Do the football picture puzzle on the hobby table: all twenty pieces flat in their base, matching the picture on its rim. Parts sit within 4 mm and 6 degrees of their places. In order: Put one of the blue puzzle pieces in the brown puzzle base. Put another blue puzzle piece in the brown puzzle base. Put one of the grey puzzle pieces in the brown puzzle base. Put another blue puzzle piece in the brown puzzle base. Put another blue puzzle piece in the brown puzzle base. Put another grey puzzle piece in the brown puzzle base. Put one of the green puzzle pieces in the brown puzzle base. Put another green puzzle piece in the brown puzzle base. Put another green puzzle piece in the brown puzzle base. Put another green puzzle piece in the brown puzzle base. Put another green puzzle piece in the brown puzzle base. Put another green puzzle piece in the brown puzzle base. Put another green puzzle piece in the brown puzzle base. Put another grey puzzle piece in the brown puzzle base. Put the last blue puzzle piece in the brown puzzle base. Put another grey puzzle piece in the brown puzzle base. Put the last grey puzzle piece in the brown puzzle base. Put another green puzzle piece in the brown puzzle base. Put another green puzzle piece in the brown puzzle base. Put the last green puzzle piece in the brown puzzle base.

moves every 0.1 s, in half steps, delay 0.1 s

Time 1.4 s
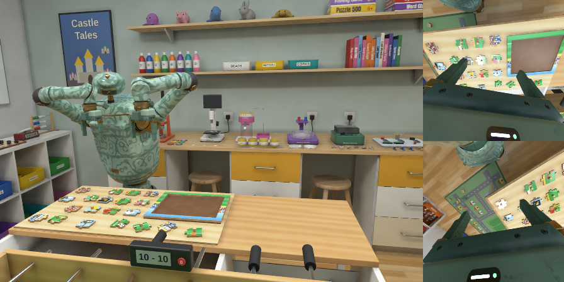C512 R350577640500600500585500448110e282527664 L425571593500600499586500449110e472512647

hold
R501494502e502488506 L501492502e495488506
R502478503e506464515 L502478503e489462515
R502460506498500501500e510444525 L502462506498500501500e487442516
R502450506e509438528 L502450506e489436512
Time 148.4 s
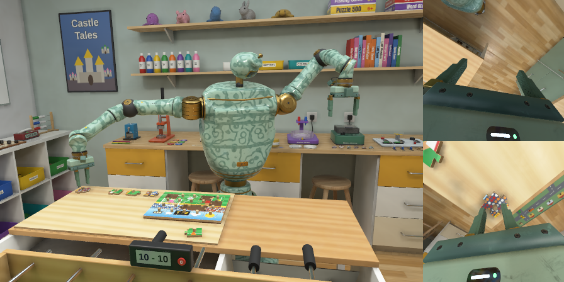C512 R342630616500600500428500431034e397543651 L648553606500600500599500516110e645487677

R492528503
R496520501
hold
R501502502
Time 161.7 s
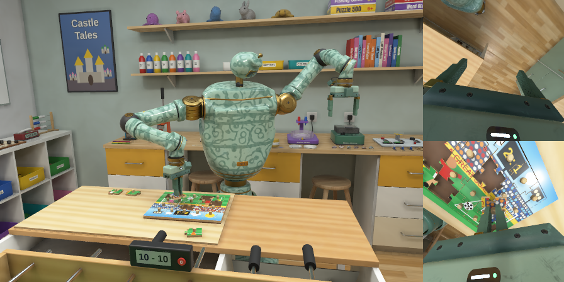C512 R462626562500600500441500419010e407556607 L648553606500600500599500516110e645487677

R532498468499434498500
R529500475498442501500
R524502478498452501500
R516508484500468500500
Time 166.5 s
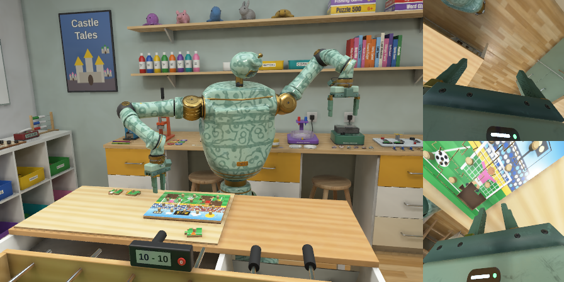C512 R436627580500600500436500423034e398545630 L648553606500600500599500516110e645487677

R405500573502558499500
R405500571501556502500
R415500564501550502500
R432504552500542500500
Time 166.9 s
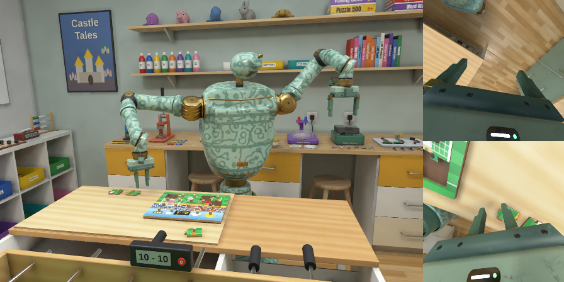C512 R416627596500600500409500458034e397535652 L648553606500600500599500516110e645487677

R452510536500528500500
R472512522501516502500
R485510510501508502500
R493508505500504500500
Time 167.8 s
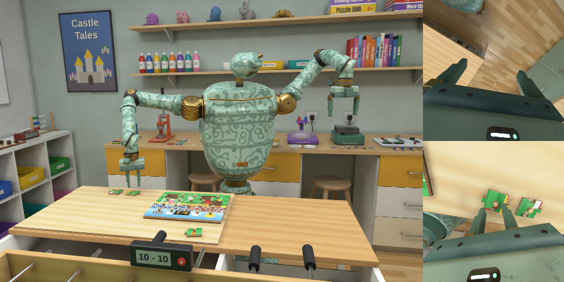C512 R406630603500600500402500478034e399531660 L648553606500600500599500516110e645487677

R493522497e496516491
R499520498
R500514500
R500510500
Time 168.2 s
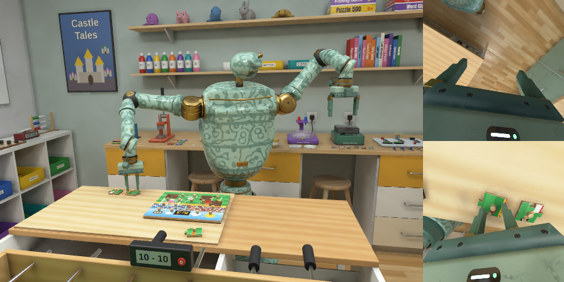C512 R404635603500600500403500478034e398534658 L648553606500600500599500516110e645487677

R500506500
hold
hold
R500498500500500500466
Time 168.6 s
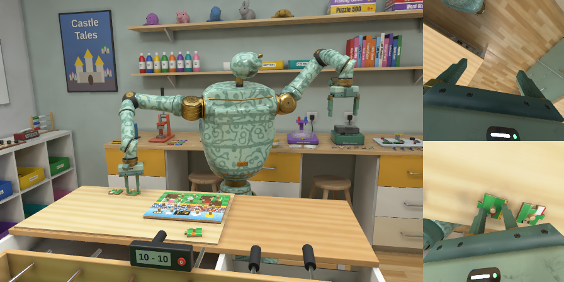C512 R404636603500600500403500478034e398534657 L648553606500600500599500516110e645487677

hold
hold
hold
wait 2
R500486503
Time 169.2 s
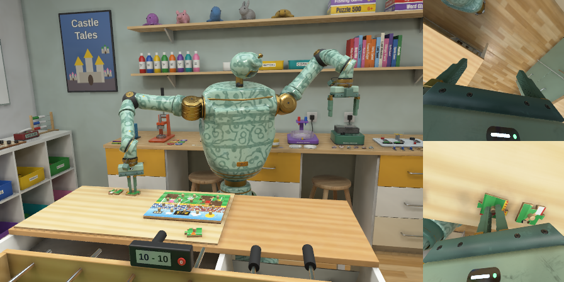C512 R404636603500600500403500478011e398534657 L648553606500600500599500516110e645487677

R503472500
R517460493500492500500
R536456485500482500500
R561466475500470500500
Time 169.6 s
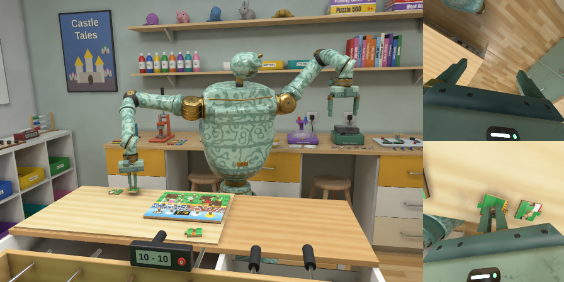C512 R406631602500600500403500475011e399532659 L648553606500600500599500516110e645487677

R581482466500460500500
R593494459500452500500e489526442
R601498456500448500500e492540425
R604498454500448500500
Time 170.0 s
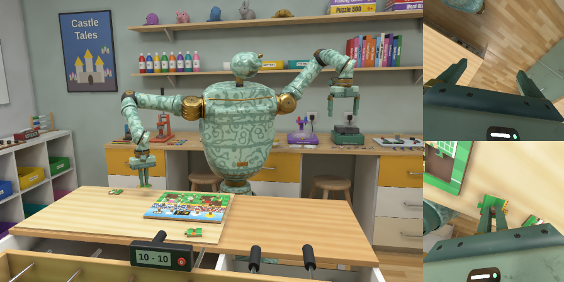C512 R422626595500600500414500448011e397534651 L648553606500600500599500516110e645487677

R604500454500448500500
R604500454499448498500
R606498456499448498500
R604498454500448500500
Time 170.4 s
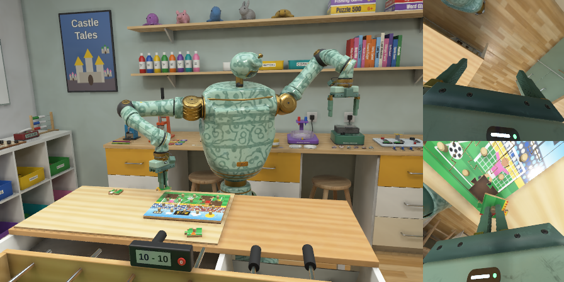C512 R449626583500600500446500416011e399548625 L648553606500600500599500516110e645487677

R606500453500448500500
R604500454499448498500e556542395
R604498454499448498500
R604498454500448500500
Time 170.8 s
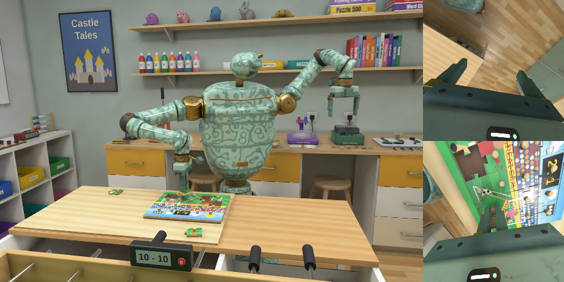C512 R469626573500600500479500402011e407557607 L648553606500600500599500516110e645487677

R601498456500450500500
R590500462499454498500
R573502469499462498500
R551506479499476498500
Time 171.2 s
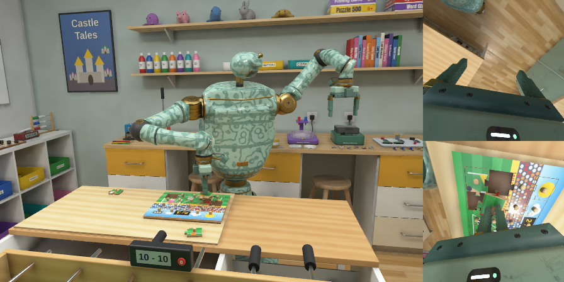C512 R491626563499600501518501402011e424562588 L648553606500600500599500516110e645487677

R532510487499486498500
R515510494499492498500
R506506498500496500500
hold
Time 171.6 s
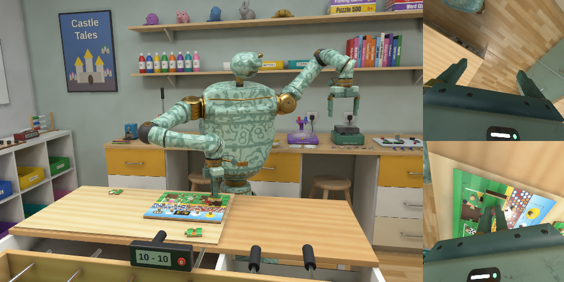C512 R499628560500600500531500405011e432563582 L648553606500600500599500516110e645487677

R500500500
hold
R498500501
hold
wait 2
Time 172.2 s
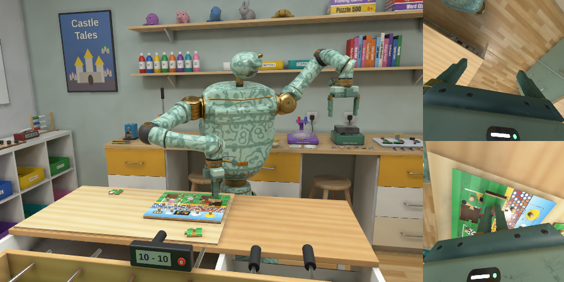C512 R499628560500600500531500405011e432563582 L648553606500600500599500516110e645487677

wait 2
R500512500
R501524502
R502522499
R502514499499498498500
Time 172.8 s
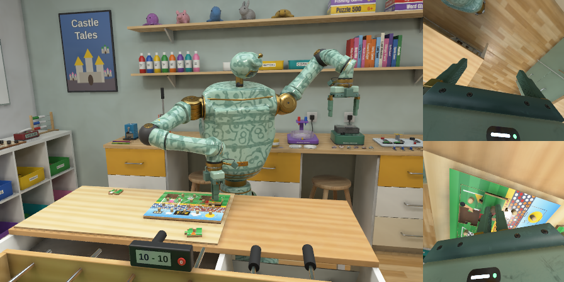C512 R500632560500600501532501405011e432565582 L648553606500600500599500516110e645487677

R501506502
R498502504
hold
R497500500
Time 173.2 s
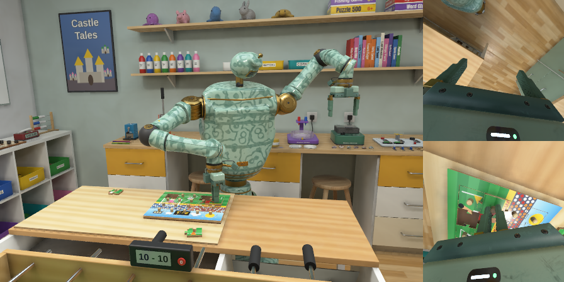C512 R500633560500600500532500405011e432566583 L648553606500600500599500516110e645487677

hold
R500500503
R501506502
R502512499500502500500
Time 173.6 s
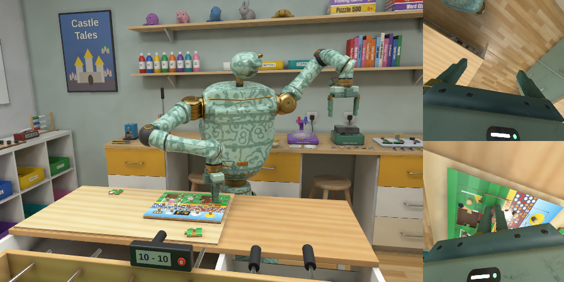C512 R499634560500600500532500405011e432566583 L648553606500600500599500516110e645487677

R500508497
hold
hold
hold
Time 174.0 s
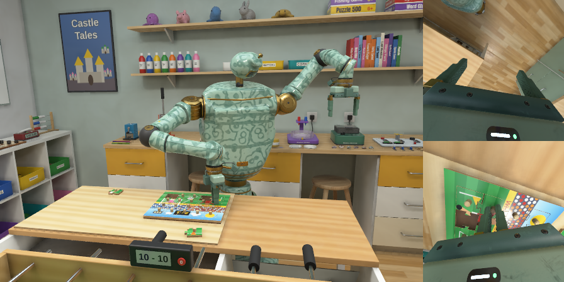C512 R500635560500600500532500405011e432567583 L648553606500600500599500516110e645487677

R500500500500500500523
hold
hold
hold
R500490503
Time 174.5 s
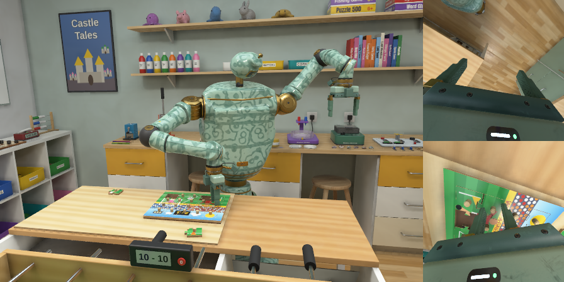C512 R500635559500600500532500405034e433567583 L648553606500600500599500516110e645487677

R500476503
R491468504500502500500
R474468511500508500500
R447476522500518500500
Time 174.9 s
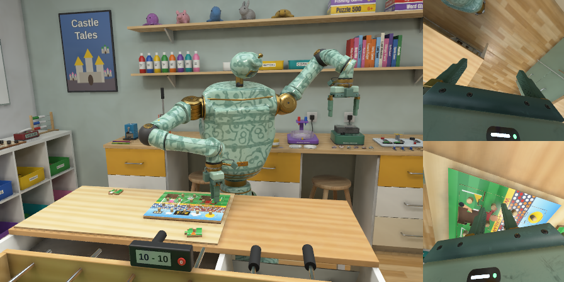C512 R499631560500600500531500405034e431564583 L648553606500600500599500516110e645487677

R422486532500526500500
R403494539500532500500
R393498543501536502500
R388500546501540502500
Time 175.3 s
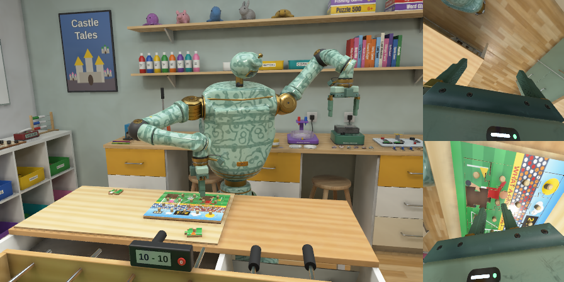C512 R483628566501600500513499401034e417561594 L648553606500600500599500516110e645487677

R387500547500540500500
R387500547500538500500
R386500546501538502500
R386500546503540500500
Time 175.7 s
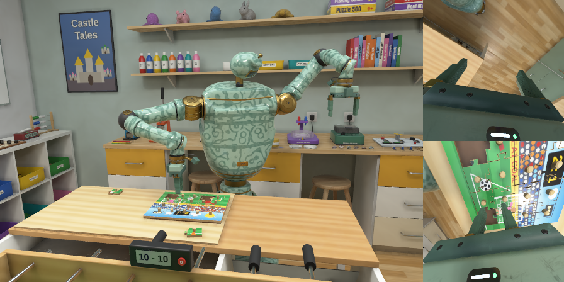C512 R458628577501600499482500402034e402552618 L648553606500600500599500516110e645487677

R387500547503540500500
R386500546500538500500
R387500544500538500500e496454593
R386500546501540502500e504468583
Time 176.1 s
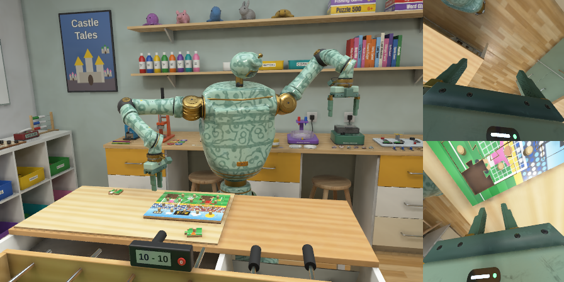C512 R432628587501600500454500411034e397539640 L648553606500600500599500516110e645487677

R387500544501540502500
R387500544500538500500
R387498547500538500500
R394500544501536502500e509490540
